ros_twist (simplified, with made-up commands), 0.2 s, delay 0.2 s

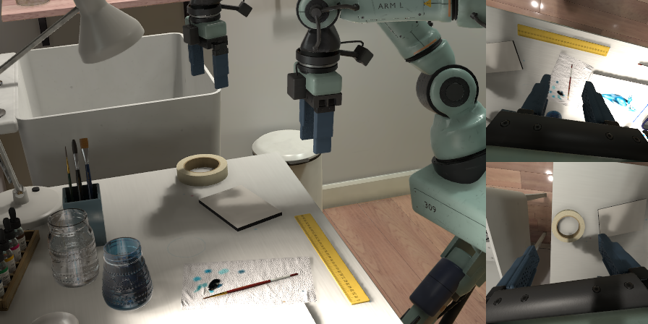R 326 -463 225, 0 0 -100, 0 100 0, 94. L 359 -28 242, 4 -1 -100, 24 97 0, 51. Camera 1067 986 790, -44 -79 -43, -86 51 -5

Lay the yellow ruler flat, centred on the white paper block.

right_twist: {linear: {x: 0.000, y: 0.000, z: 0.000}, angular: {x: 0.00, y: 0.00, z: 0.00}}
right_gripper: {position: 0.094}
left_twist: {linear: {x: -0.024, y: -0.023, z: -0.114}, angular: {x: -0.05, y: -0.13, z: -0.69}}
left_gripper: {position: 0.051}
